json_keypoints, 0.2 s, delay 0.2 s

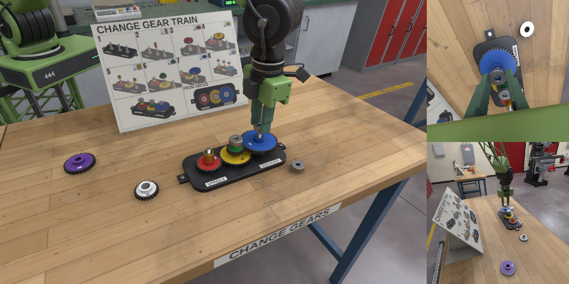R 917 -50 935, 0 0 -100, 77 -63 0, 30. Base. Camera 1047 -541 1279, -37 70 -61, 89 45 -2
{"arm": {"points": [916.8, -50.3, 1054.7, 897.2, -34.6, 934.7, 936.0, -66.3, 934.6]}, "base": [0.0, 0.0, 0.000]}

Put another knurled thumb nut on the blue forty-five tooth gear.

{"arm": {"points": [916.7, -49.8, 1050.1, 908.2, -44.6, 930.1, 924.8, -55.8, 930.1]}, "base": [0.1, 0.0, 0.000]}
